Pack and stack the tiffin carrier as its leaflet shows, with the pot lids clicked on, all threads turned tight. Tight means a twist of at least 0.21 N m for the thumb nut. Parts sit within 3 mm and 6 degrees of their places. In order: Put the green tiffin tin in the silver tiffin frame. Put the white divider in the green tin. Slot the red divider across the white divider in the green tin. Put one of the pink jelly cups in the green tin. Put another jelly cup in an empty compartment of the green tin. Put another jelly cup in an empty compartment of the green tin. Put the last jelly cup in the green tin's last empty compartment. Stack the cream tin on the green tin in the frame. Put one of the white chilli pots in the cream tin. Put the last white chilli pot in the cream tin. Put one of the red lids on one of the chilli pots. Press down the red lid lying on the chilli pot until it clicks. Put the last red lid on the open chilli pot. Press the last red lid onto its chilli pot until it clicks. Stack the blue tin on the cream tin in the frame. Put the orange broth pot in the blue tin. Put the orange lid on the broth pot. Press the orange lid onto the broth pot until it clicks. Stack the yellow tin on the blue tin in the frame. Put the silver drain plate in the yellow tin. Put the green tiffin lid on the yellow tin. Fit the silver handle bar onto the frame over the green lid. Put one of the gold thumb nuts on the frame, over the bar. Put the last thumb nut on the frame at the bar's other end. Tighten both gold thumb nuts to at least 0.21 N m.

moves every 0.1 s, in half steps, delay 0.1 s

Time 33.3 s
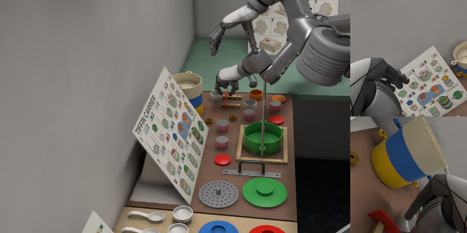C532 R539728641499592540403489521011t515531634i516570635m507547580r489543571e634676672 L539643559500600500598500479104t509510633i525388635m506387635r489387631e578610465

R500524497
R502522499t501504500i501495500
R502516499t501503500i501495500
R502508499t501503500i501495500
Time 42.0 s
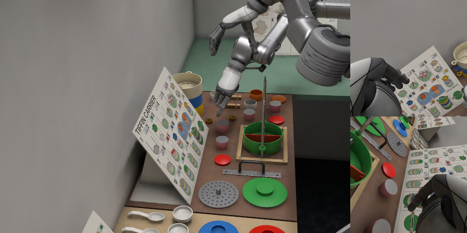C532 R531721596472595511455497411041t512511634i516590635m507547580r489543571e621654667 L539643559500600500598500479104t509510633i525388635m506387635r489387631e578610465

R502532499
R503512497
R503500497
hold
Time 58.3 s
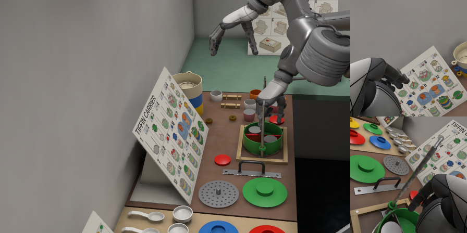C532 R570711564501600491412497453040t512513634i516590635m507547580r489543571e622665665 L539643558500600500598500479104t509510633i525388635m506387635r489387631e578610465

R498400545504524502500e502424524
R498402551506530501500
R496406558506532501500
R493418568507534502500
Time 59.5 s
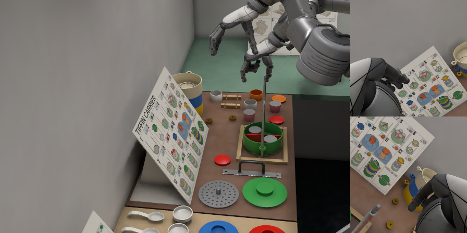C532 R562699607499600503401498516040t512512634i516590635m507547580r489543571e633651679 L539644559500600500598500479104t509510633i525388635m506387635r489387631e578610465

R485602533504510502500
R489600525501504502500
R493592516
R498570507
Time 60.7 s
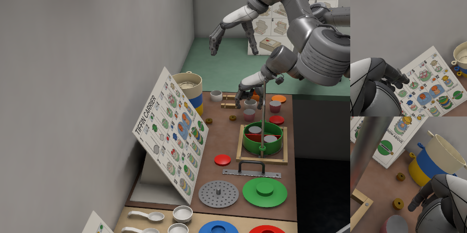C532 R559729613499600506402498521037t513515634i516588635m507547580r489543571e637668677 L539643559500600500598500479104t509510633i525388635m506387635r489387631e578610465

R502520499t500503500i500495500
R502514499i500495500
R502508499i500495500
R502504499t500502500i500495500
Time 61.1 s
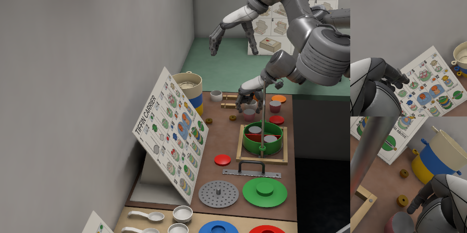C532 R559733613499600506402498521031t513518634i516582635m507547580r489543571e637670677 L539644559500600500598500479104t509510633i525388635m506387635r489387631e578610465

Rt500503500i500495500
Rt500503500i500495500
Rt500504500i500495500
Rt499500500i500499500
Rt500505499i501496499m500500499r500500499
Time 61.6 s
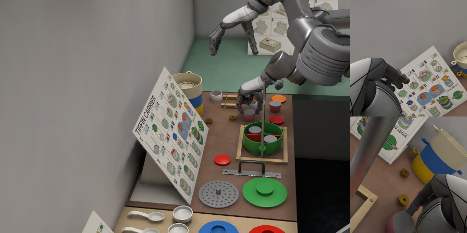C532 R559733613499600506402498521026t514520634i516577635m507547580r489543571e637671676 L539643559500600500598500479104t509510633i525388635m506387635r489387631e578610465

Rt500505499i501495499m500500496r500500497
R502496499t501507499i501494499
R503484497t500506499m500500497r500500497
R505470496501502502500t500506500m500500497r500500497
R515454490501510502500t500505500m500500497r500500497
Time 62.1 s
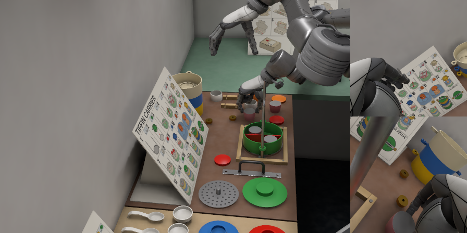C532 R559730613499600506402497522025t514521634i517577635m507547575r489543567e637670677 L539643559500600500598500479104t509510633i525388635m506387635r489387631e578610465

R529440482500516500500t500505500m500500497r500501497e482478494
R546436468500522500500e473480486
R561440455502530499500
R566448445502534499500
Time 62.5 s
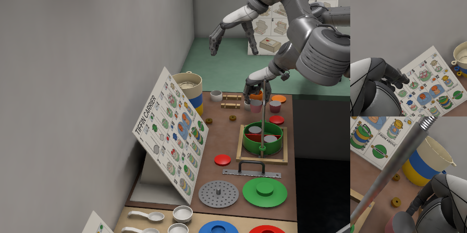C532 R568718607499600506407497537025t514521634i517577635m507547572r489544564e632667674 L539643559500600500598500479104t509510633i525388635m506387635r489387631e578610465

R564456440500534497500e441496447
R560464435500534497500e428470437
R555468432502534499500e416428429
R547474425503534497500e406390411
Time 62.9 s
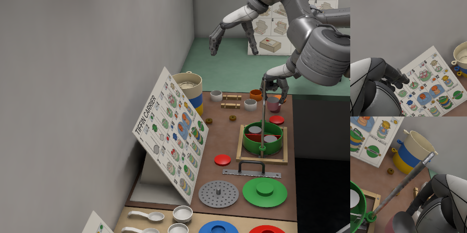C532 R581711594500600505420497559025t514521634i517577635m507547572r489544564e618661662 L539643559500600500598500479104t509510633i525388635m506387635r489387631e578610465

R539476421502534496500e412384396
R520482427502530496500e433404400 Le498504501
R498490437500526497500e452422410 Le498502501
R472502453500524497500e466436424
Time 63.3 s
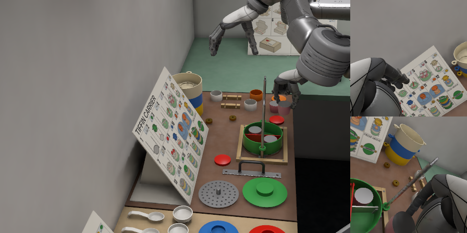C532 R585708580502600506433497574025t514521634i517577635m507547572r489544564e606644647 L539643558500600500598500479104t509510633i525388635m506387635r489387631e578610465

R453512468500522500500e477444434
R446526482500520500500e484454449
R454534494500516500500e490468462
R472534500498510501500e494490477
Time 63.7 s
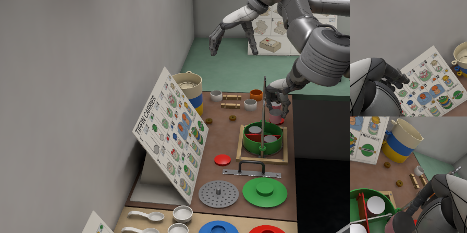C532 R574713574504600506447497585025t514521634i517577635m507547572r489544564e599631630 L538644558500600500598500479104t509510633i525388635m506387635r489387631e578610465

R488530502498506501500
R500518503
hold
hold
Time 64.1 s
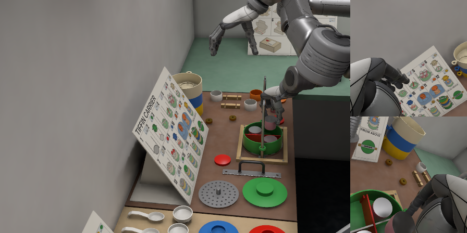C532 R572718574504600505449497586025t514521634i517577635m507547572r489544564e598632628 L539643558500600500598500479104t509510633i525388635m506387635r489387631e578610465

R503498500
R503500500
R503506503
R504514505
R503522503
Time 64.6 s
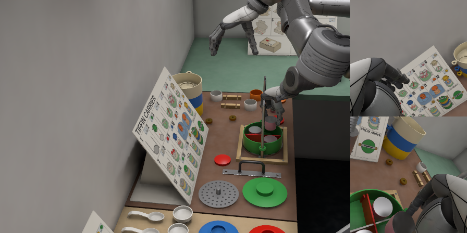C532 R572719574503600505449497586025t514521634i517577635m507547572r489544564e598634628 L539643558500600500598500479104t509510633i525388635m506387635r489387631e578610465

R503530500
R503534500
R501534502
R501532502
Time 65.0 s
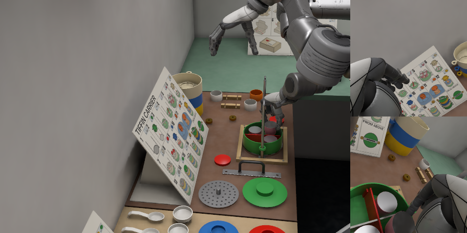C532 R572726575504600506449497586025t514521634i517577635m507547572r489544564e598639628 L539643558500600500598500479104t509510633i525388635m506387635r489387631e578610465

R503526500
R503514500
hold
hold
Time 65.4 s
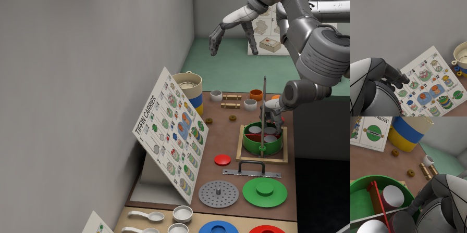C532 R572730575504600505449497586025t514521634i517577635m507547572r489544564e598642627 L539643558500600500598500479104t509510633i525388635m506387635r489387631e578610465

hold
R503500500t501503500i500497500
R506502501t500499500i500499500
Ri500501500
hold
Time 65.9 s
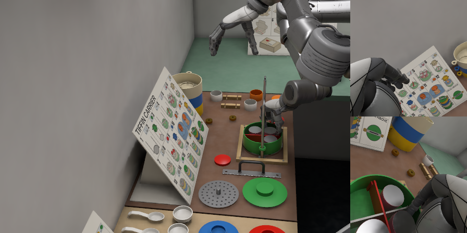C532 R573731575503600505449497586026t514520634i516578636m507547572r489544564e598642627 L539643558500600500598500479104t509510633i525388635m506387635r489387631e578610465

R503498500t500498500i500501500
R504494502i500501500
R504482502t499497500i500502500
R503472500e500476503
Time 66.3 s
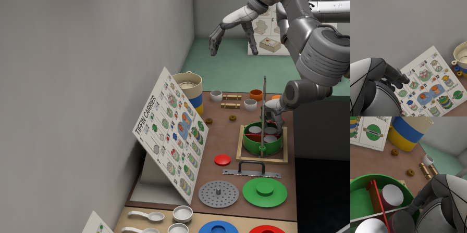C532 R573729575503600505449497586028t513519634i517579635m507547572r489544564e598641628 L538644558500600500598500479104t509510633i525388635m506387635r489387631e578610465

R503466500t500499500i500503500m500500502r500500502
R501468502t500501500m500500505r500499504
R501480502m500500506r500499505
Rm499500505r500499504
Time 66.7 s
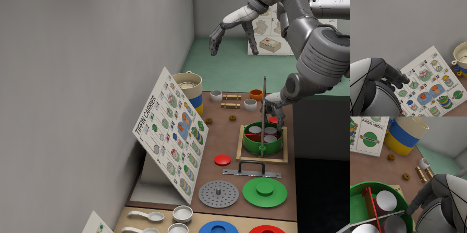C532 R573723575503600505449497586030t513518634i517582635m507547577r489543568e598636628 L539643558500600500598500479104t509510633i525388635m506387635r489387631e578610465

Rt500501500r500500503
Rm500500502
R504496499t500499500i500502500m500500501
R515490493t499495500i499505500
R525484490t499493500i500508500
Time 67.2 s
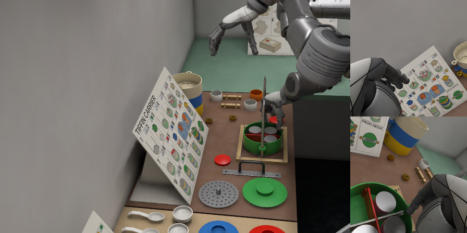C532 R573723575503600505449497586030t513519634i517583635m507547580r489543571e598636628 L539644558500600500598500479104t509510633i525388635m506387635r489387631e578610465

R534484498498500501500i500506500
R538490515497500505500
R538504549491498515500
R538514580487496521500
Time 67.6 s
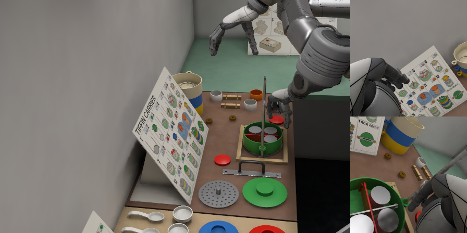C532 R580721575500600503449497586040t512512634i516590636m507547580r489543571e600636634 L539643558500600500598500479104t509510633i525388635m506387635r489387631e578610465

R532516598483494527500
R524516602482494528500
R520514603482496525500e589540637
R514510605485498523500e615558641
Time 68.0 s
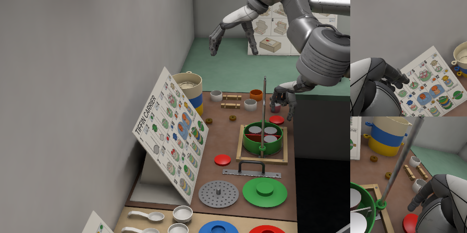C532 R585724596481598491446498584040t512512634i516590636m507547580r489543571e615642661 L539643559500600500598500479104t509510633i525388635m506387635r489387631e578610465

R507502606491498515500e627556626
R503496604e618524600
R499496587e590492569
R494496565e559480540
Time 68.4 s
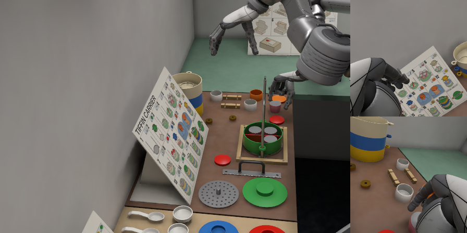C532 R586724617473595485445498584040t512512634i516590635m507547580r489543571e639647683 L539643559500600500598500479104t509510633i525388635m506387635r489387631e578610465

R495508535
R500520513
R501516502
hold
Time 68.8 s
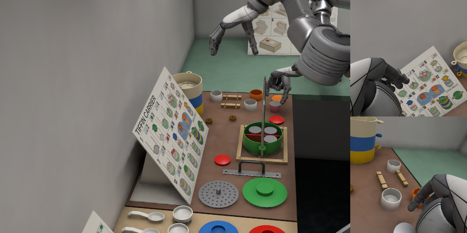C532 R586727624473595485445498584040t512512634i516590635m507547580r489543571e643647685 L539643559500600500598500479104t509510633i525388635m506387635r489387631e578610465

hold
hold
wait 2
R500498497
hold
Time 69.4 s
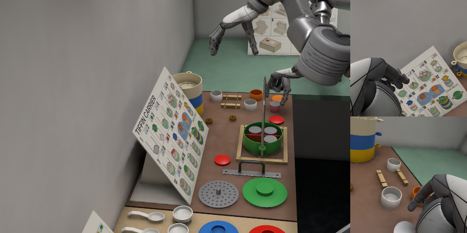C532 R585727624473595485445497584040t512512634i516590635m507547580r489543571e643647685 L539643559500600500598500479104t509510633i525388635m506387635r489387631e578610465

R500496497
hold
hold
R503510500t501503500i500498500
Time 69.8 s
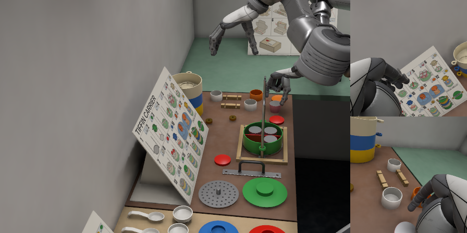C532 R585727624473595485445497584040t512512634i516590635m507547580r489543571e643647685 L539643559500600500598500479104t509510633i525388635m506387635r489387631e578610465

R503520500t501506500i500495500e502524499
R503522500t501505500e504532499
R503520500i500495500e507534499
R502514499i500495500
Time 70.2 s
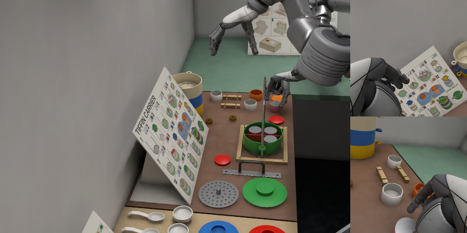C532 R585732624473595485445497584032t513517634i516585636m507547580r489543571e644653685 L539643559500600500598500479104t509510633i525388635m506387635r489387631e578610465

R502508499t500501500i500495500
R500502497t501502500i500495500
Rt501503500i500495500
Rt501504500i500495500
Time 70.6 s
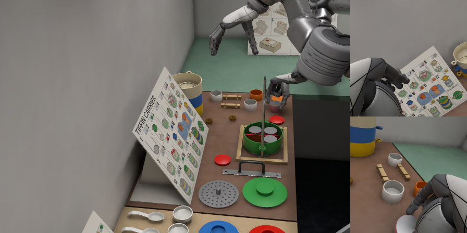C532 R585733624473595485445497584027t513519634i517579636m507547580r489543571e644654685 L539643559500600500598500479104t509510633i525388635m506387635r489387631e578610465

Rt501504500i500495500
Rt500499500i500498500
Rt500504499i500495499m500500499
Rt500506499i500494499m500500497r500500497
R502496499t500508499i500494499m500500496
R502486499t500507499r500500497
